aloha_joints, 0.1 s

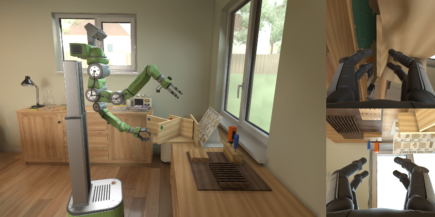R joints 17 -12 82 66 37 -105 -61, 627 -347 1193, 75 -15 -64, 20 98 0, 62, tips 19 -39 146, 18 39 147, -18 39 147, -18 -39 147. L joints -39 -14 0 78 -91 -30 -63, 475 14 758, 92 -20 -34, 33 -7 94, 34, tips 18 25 147, 18 -25 147, -18 -25 146, -18 25 147. Torso joints 759. Base. Camera 198 -1609 1362, 24 95 -20, 97 -24 1
[-0.685, -0.244, -0.006, 1.366, -1.594, -0.518, -1.097, 0.27, 0.018, 0.025, 0.147, 0.018, -0.025, 0.147, -0.018, -0.025, 0.146, -0.018, 0.025, 0.147, 0.299, -0.202, 1.434, 1.151, 0.649, -1.825, -1.062, 0.49, 0.019, -0.039, 0.146, 0.018, 0.039, 0.147, -0.018, 0.039, 0.147, -0.018, -0.039, 0.147, 0.759, 0.000, 0.000, 0.000]

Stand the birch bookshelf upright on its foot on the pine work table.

[-0.678, -0.239, -0.007, 1.361, -1.599, -0.511, -1.098, 0.27, 0.018, 0.025, 0.147, 0.018, -0.025, 0.146, -0.018, -0.025, 0.147, -0.018, 0.025, 0.147, 0.299, -0.202, 1.434, 1.151, 0.650, -1.825, -1.062, 0.49, 0.019, -0.039, 0.146, 0.018, 0.039, 0.147, -0.018, 0.039, 0.147, -0.018, -0.039, 0.147, 0.759, 0.000, 0.000, 0.000]
